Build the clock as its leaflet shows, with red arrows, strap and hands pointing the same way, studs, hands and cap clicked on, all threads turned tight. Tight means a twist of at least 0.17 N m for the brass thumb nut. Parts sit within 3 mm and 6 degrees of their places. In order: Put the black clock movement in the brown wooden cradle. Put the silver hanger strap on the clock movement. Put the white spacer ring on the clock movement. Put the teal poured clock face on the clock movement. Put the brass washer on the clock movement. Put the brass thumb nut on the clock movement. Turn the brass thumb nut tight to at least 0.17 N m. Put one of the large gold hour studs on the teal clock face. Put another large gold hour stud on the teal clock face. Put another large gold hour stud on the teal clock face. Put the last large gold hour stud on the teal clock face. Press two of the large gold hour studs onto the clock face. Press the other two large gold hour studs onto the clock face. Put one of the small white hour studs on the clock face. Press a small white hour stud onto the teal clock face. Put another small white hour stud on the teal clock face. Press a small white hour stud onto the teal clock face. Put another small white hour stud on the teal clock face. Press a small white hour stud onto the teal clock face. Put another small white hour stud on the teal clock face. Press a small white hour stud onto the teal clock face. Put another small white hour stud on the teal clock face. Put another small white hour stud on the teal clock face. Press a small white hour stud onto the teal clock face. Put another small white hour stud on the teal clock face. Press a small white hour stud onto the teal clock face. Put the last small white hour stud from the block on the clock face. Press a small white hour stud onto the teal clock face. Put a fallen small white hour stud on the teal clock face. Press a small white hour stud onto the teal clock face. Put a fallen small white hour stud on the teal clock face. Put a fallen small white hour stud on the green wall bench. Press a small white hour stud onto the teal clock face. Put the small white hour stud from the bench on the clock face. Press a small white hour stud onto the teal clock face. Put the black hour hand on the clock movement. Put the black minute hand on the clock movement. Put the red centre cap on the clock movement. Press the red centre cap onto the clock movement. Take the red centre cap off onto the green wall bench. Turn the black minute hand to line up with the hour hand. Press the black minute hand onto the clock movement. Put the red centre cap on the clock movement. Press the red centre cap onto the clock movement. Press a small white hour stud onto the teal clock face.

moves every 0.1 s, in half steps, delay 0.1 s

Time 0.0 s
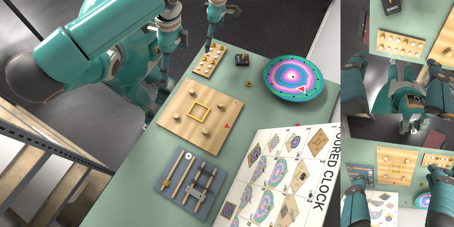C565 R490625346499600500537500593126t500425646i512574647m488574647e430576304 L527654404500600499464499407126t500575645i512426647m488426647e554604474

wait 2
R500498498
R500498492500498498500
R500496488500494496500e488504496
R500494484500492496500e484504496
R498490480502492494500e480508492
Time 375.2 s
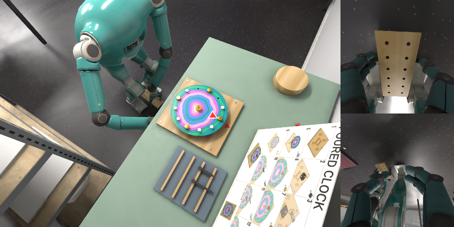C565 R436825385480588542418508444034t500474646i512525647m488525647e388729352 L431875454494600507436502423097t500558645i512444647m488444647e467757480

hold
Lt500492500i500504500m500504500
hold
Lt500494500
Lt500499500i500504500m500504500
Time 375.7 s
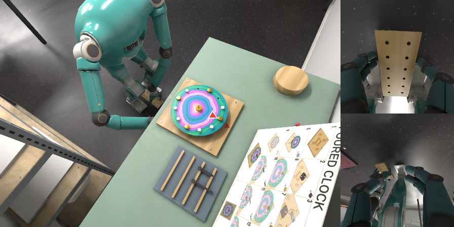C565 R436825385480588542418508444034t500474646i512525647m488525647e388729352 L431875454494600507436502423088t500551645i512447647m488447647e467757480

Lm500504500
Lt500499500i500504500m500504500
Lt500498500i500504500m500504500
Lt500497500i500504500m500504500
Lt500497500i500504500m500504500
Lt500497500i500504500m500504500
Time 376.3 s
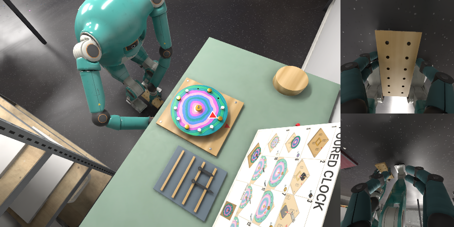C565 R436825385480588542418508444034t500474646i512525647m488525647e388729352 L431875454494600507436502423080t500550646i512452647m488452647e467757480

Lt500502500i500499500m500500499
Lt500486499i500511499m500511499
Lt500469495i500523497m500523497
Lt500458489i500532494m500532494
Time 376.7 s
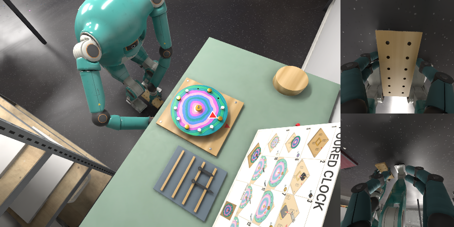C565 R436825385480588542418508444034t500474646i512525647m488525647e388729352 L431875454494600507436502423077t500548646i512454647m488454646e467757480

hold
Lt500457488i500535493m500535493
hold
hold
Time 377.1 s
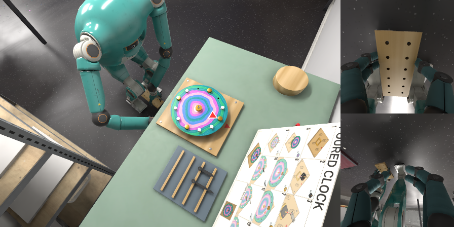C565 R436825385480588542418508444034t500474646i512525647m488525647e388729352 L431875454494600507436502423073t500545645i512455646m488455646e467757480

L504498500500498500500
L510498500500496500500
L514498500500494500500
L512498500500494500500
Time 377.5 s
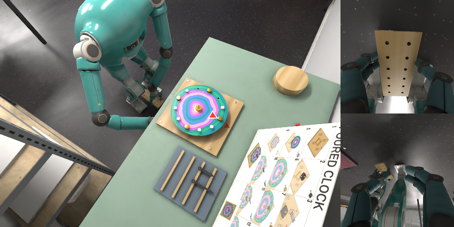C565 R436825385480588542418508444034t500474646i512525647m488525647e388729352 L432875454494600507437502422073t500545645i512455646m488455646e468757481

L512498498500496500500
L514498494500498500500
L514498490
L514498488
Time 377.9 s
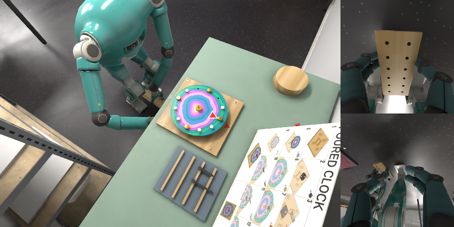C565 R436825385480588542418508444034t500474646i512525647m488525647e388729352 L435874453494600507440502420073t500545645i512455646m488455646e470756481

L514498488
L514498488
L514498488
L512498490
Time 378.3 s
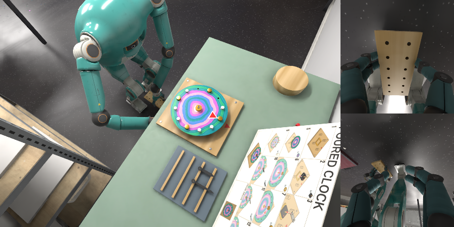C565 R436825385480588542418508444034t500474646i512525647m488525647e388729352 L438874450494600507440502420073t500545645i512455646m488455646e471756480

L506498494
hold
hold
R504492504504502492500 L514486494500498500500
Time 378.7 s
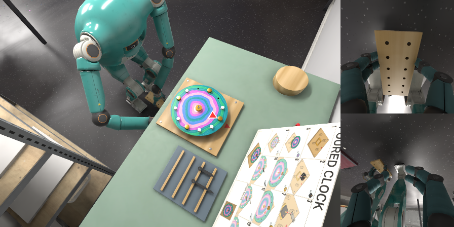C565 R436825385480588542418508444034t500474646i512525647m488525647e388729352 L440874449494600507440502420073t500545645i512455646m488455646e472755479

R506486508510502484500 L528474486
R506482508514502478500 L538466479500498498500
R510480508514502476500 L536464477
R510480512516502476500 L540462475498498500500
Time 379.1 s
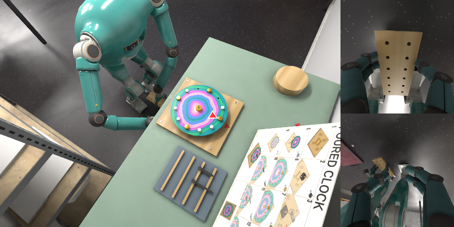C565 R437823387489587548419520446034t500474646i512525647m488525647e383728351 L444869446494600507441502419073t500545645i512455646m488455646e479753478

R510480512516502476500 L540462477498498500500
R510478512516502474500 L542460477498496498500
R510478510516502472500 L544456477498494500500
R510478510516502474500 L550450479500490500500
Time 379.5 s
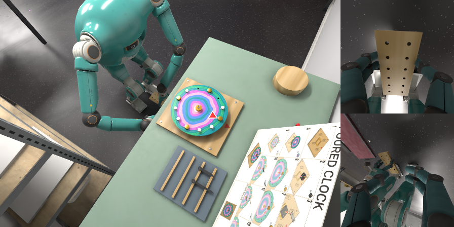C565 R440818390506581558423541450034t500474646i512525647m488525647e375727351 L453861441495600505443501418073t500545645i512455646m488455646e490748477

R510478512516502474500 L552444481500486500500
R510480512514504474500 L552440483500480500500
R508482512514504474500 L554438487502476500500
R510480510516504474500 L556436485502476500500e558456509
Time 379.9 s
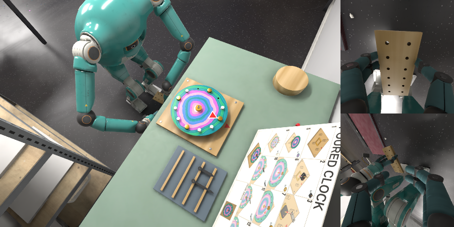C565 R443813393523571566433561457034t500474646i512525647m488525647e368728353 L464849437495600503451501413073t500545645i512455646m488455646e503741478

R510480512516502474500 L554434487500476500500e554456511
R510480512514502474500 L548432491500470500500e550458517
R510480514514504472500 L542430493500464500500
R510480512516504472500 L532430500502456500500
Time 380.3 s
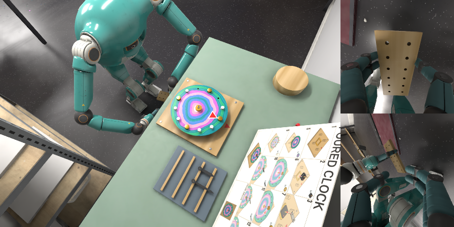C565 R445808395537558573446577466034t500474646i512525647m488525647e362732357 L475834434495600502470501405073t500545645i512455646m488455646e514732481

R510482512516504474500 L524428506502450500500
R512482512514504474500 L514432508500448500500
R512480512514504474500 L506436510500450500500
R510480512514504474500 L504436512502450500500
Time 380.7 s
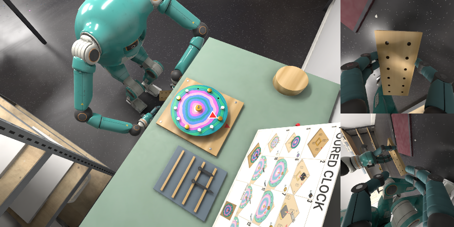C565 R448804398550540577462590477034t500474646i512525647m488525647e358738363 L481819435495600500505501400073t500545645i512455646m488455646e522726489

R510482514516504474500 L504436512502448500500e518480526
R512482514516504474500 L504436512500446500500e518480526
R512482514514506474500 L504436510500448500500e516482526
R510482512512506476500 L502438512500448502500e512484526
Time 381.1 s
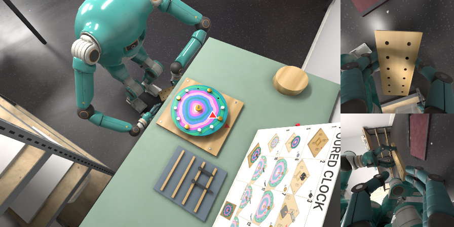C565 R451799401558520579481597489034t500474646i512525647m488525647e357744370 L482805437495600499543501410073t500545645i512455646m488455646e526722495

R510484512512504478500 L502440512500450502500
R508488510510504482500 L504450510500460502500
R506490508508502486500 L502464506500470500500
L500482504502484500500
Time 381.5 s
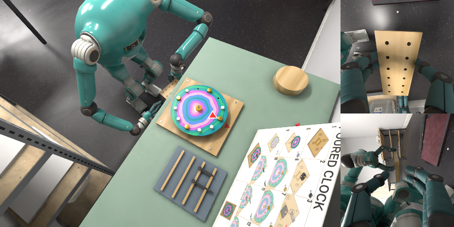C565 R453795403563504577497600498034t500474646i512525647m488525647e359748376 L483792440495600496572501430073t500545645i512455646m488455646e529719501

R502498500502500498500 L500494500
hold
hold
hold
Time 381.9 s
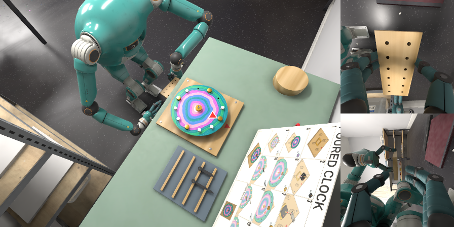C565 R454794403564500577500600500034t500474646i512525647m488525647e359749377 L483790440496600497576501435073t500545645i512455646m488455646e529718501

R508498518
R515496536 L500500500
R519494546
R519494546
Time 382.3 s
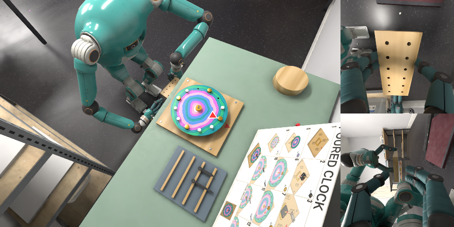C565 R456793408563500577500600500034t500474646i512525647m488525647e359750379 L483790440496600497576501435073t500545645i512455646m488455646e529718501

R521494542502502500500
R521498536
R522500532
R522500528
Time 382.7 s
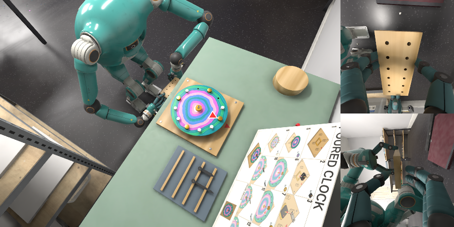C565 R460793417564499577500600501034t500474646i512525647m488525647e360752382 L483790440496600497576501435073t500545645i512455646m488455646e529718501

R520498524
R516498520
R510500512
hold
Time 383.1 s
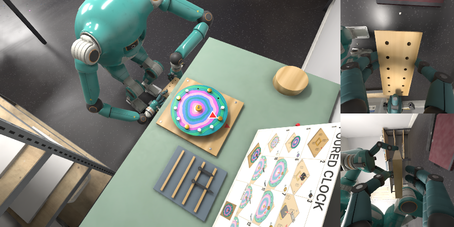C565 R464792422564499577500600501034t500474646i512525647m488525647e363754384 L483790440496600497576501435073t500545645i512455646m488455646e529718501

hold
R500500500
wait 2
Rt500506500i500495500m500494500
hold
Rt500506500i500495500m500494500
